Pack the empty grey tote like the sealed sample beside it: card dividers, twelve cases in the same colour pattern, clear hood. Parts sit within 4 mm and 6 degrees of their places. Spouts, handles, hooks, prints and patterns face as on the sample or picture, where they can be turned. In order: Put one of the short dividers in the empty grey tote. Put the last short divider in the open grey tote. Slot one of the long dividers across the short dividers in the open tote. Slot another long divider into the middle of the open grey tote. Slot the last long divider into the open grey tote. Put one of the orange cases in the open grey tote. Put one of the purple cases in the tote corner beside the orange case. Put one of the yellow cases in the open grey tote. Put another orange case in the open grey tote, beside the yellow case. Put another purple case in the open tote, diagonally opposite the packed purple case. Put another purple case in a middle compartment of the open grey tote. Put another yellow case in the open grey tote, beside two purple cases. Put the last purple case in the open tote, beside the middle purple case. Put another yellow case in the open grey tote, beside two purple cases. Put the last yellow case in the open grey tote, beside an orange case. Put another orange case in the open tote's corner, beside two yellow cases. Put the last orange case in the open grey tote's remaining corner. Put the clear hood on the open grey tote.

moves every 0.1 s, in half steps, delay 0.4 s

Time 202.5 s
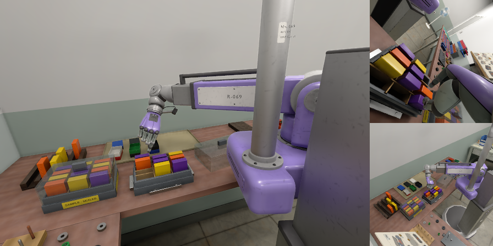C519 R456576406466594494507496400012t515526622i515570623m506536586r491532579l482532570e487527423

R392498500502544502500
R392498498502544502500
R392498498502544502500
R392500500502544500500
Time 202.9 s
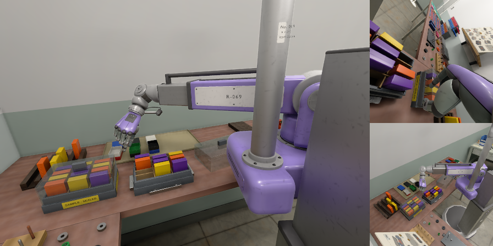C519 R433576407466594505478497402013t515525622i515570623m506536587r491532579l482532570e474527420

R390500500502546500500
R390498500502544502500
R390498500502544502500
R386498499502544500500
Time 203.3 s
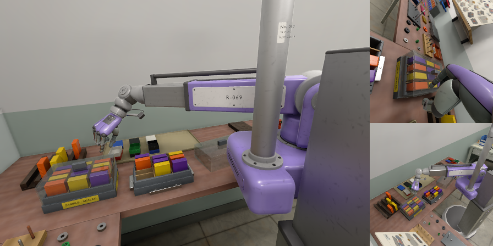C519 R413575407470594515452498412013t515525622i515570623m506536587r491532579l482532570e460526415

R380498500502544500500
R380498500502542500500
R384500501502540502500
R398508501502536502500
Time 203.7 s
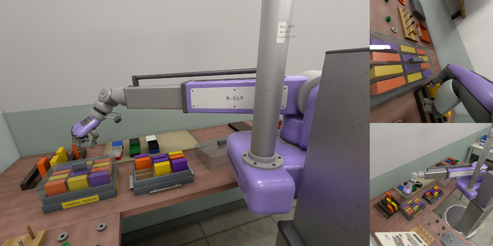C519 R392576407476594523429499430013t515525622i515570623m506536587r491532579l482532570e443526409

R427522499502528502500
R459528501502520500500
R484520501
hold
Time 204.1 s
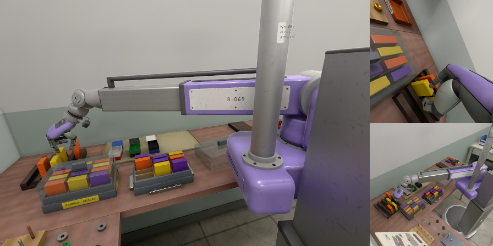C519 R369576407484594529412500452013t515525622i515570623m506536587r491532579l482532570e422526402

hold
hold
R502510500
R500524500
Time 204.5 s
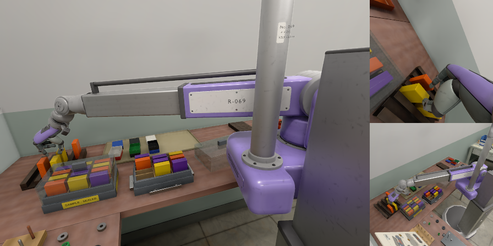C519 R361580407488594532407501462013t515525622i515570623m506536587r491532579l482532570e417530400

R500532500
R502532500500502502500t500501500i500499500
R502526500t500505500i500495500
R502518500
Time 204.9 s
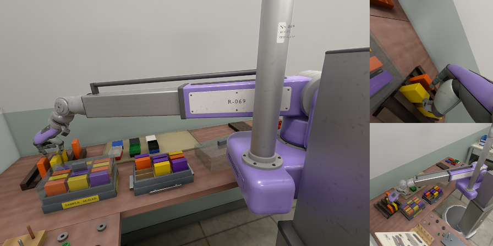C519 R361581407488594532407501462013t515525622i515570623m506536587r491532579l482532570e417532400

R502508500t500504500i500495499
Rt500504500i501496499
Rt500501500i500501500
Rt500503499i500498500r500499498
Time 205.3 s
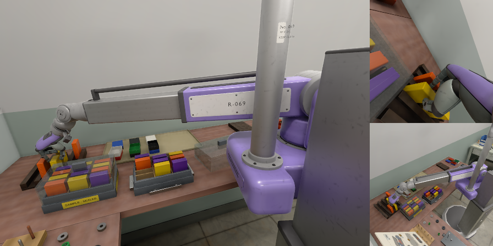C519 R361587407487594532407500463009t515527622i515567623m506536587r491532579l482532570e417537400

Rt501507497i501493499m500499496r501499496l501499497
Rt501510497i501488498m500498496
Rm500498496r500499496l502499496
R502490500t501511497i502489498m501498496r500499496l502499496
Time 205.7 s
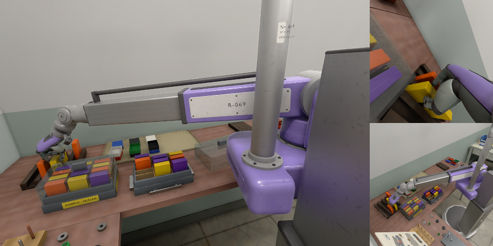C519 R361588407487594532407500463006t515530622i515566622m506536587r491532579l482532570e417537400

R502478500t502513496i502489497m501498496r500499496
R502462500m500499496r500499496l501499496
R502444500t501513496m500499496r500499496l501499496
R502424500m500499496r500499496
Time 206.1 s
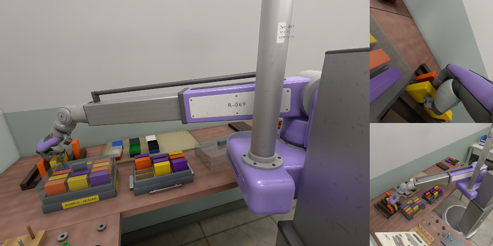C519 R361588407487594532407500463003t515530622i516563622m506534582r492530575l483531566e417537399

R502404500m500499496r500499496l500500497
R514398503500492500500m500499496r500499496
R534400502500480500500
R566424504500468500500m500500497r500500496l500501499
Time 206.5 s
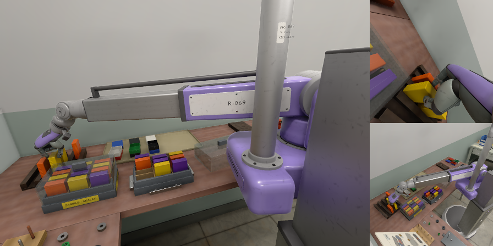C519 R361578407487594532407500463002t515531622i516563622m507533577r492529570l484530561e417529399

R595458504500462500500
R615486507500460498500
R619498506500458498500m500500498r500500497l501501500
R617500506498456498500
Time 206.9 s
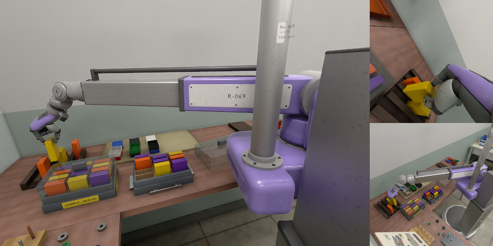C519 R365562407484594531410500456001t515531621i516563622m507532573r492528567l483530558e423513402

R613500505498456500500
R610500508498458500500
R609502506500458498500
R607502506500458498500
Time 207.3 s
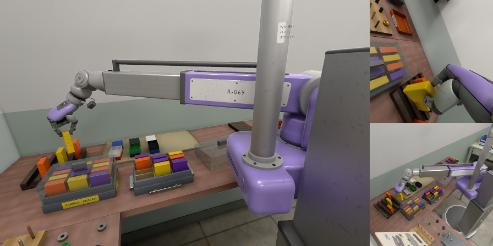C519 R385559408477594526425500433002t515531621i516563622m507532571r492528565l483531557e442512409

R607500506500458498500
R605500505498456498500
R606500508498456498500
R606502508498458498500t502512497r499501498
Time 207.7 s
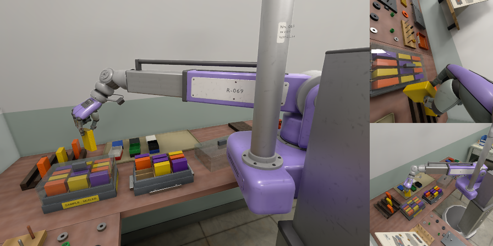C519 R406559409470594519447500415002t515531621i516563622m507532570r492528564l483531556e458512416

R609502506500458498500
R611502506500456498500
R613502507500456498500
R617504508500458498500
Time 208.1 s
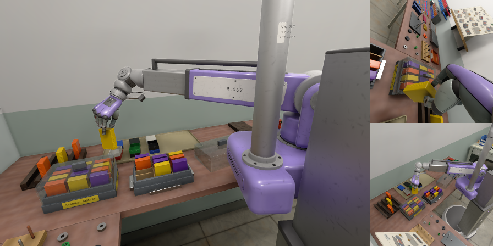C519 R425559410466594509473500404002t515531622i516563622m507532570r492528564l483531556e471512422

R621506506500458498500
R615518505501460496500
R601536505499464496500
R572554505499474496500
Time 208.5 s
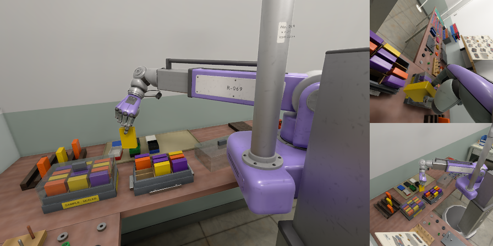C519 R446559410465594500500500400002t515531622i516563622m507532570r492529564l483531556e484513426

R540566503500484498500
R514556501
R504532501
hold
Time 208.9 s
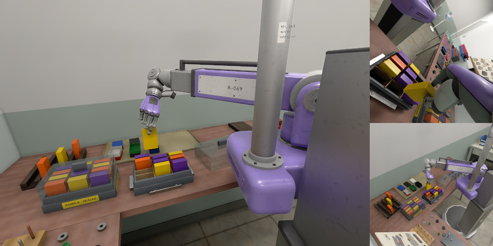C519 R466564411466594491525500403002t515531622i516563622m507532570r492529564l483531556e495518427

hold
hold
R499508506490504498500
R495516513484506497500
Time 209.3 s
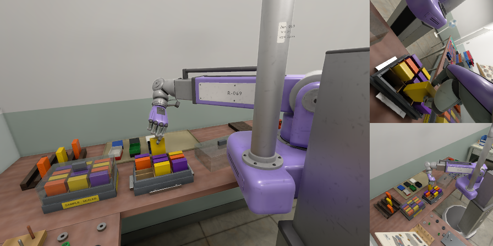C519 R469573411467594490529500404002t515531622i516563622m507532570r492529564l483531556e495524427

R495516513486506497500
R499508506
R502510498498500500500
R502516498t502513496i501489498l500500501
